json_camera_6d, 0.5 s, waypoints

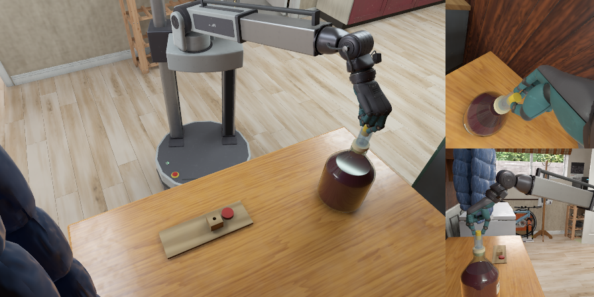R 418 -64 895, 2 71 71, 48 61 -62, 17, tips 15 29 122, 24 63 123, 6 59 123, -9 30 70, -18 31 62. Camera 1694, -1 -70 -71
{"arm": {"position": [0.418, -0.064, 0.895], "rotation": [0.876, -0.351, 0.331, 0.483, 0.615, -0.624], "gripper": 0.017, "thumb": [0.015, 0.029, 0.122], "index": [0.024, 0.063, 0.123], "middle": [0.006, 0.059, 0.123], "ring": [-0.009, 0.030, 0.070], "little": [-0.018, 0.031, 0.062]}}

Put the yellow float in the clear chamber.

{"arm": {"position": [0.418, -0.077, 0.882], "rotation": [0.876, -0.352, 0.331, 0.483, 0.615, -0.623], "gripper": 0.040, "thumb": [0.015, 0.018, 0.122], "index": [0.024, 0.075, 0.123], "middle": [0.006, 0.076, 0.123], "ring": [-0.009, 0.030, 0.073], "little": [-0.018, 0.032, 0.068]}}
